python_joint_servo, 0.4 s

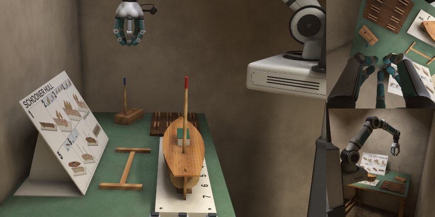R joints -15 36 73 0 68 -83, 685 165 354, 4 1 -100, -13 99 1, 30, tips 0 -23 146, 22 -7 146, 13 18 146, -14 18 147, -22 -7 146. Torso joints 773. Base. Camera -314 1234 517, 59 -76 -28, -79 -61 1
arm.servo_j([-0.256, 0.628, 1.278, 0.002, 1.193, -1.441])
arm.gripper.move(0.030)
arm.move_thumb(0.000, -0.023, 0.146)
arm.move_index(0.022, -0.007, 0.146)
arm.move_middle(0.013, 0.018, 0.146)
arm.move_ring(-0.014, 0.018, 0.147)
arm.move_little(-0.022, -0.007, 0.146)
torso.move(0.773)
base.move(0.000, 0.000, 0.000)

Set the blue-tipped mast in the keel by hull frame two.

arm.servo_j([-0.188, 0.839, 1.095, -0.002, 1.159, -1.508])
arm.move_index(0.021, -0.007, 0.146)
arm.move_middle(0.014, 0.019, 0.146)
arm.move_ring(-0.013, 0.018, 0.147)
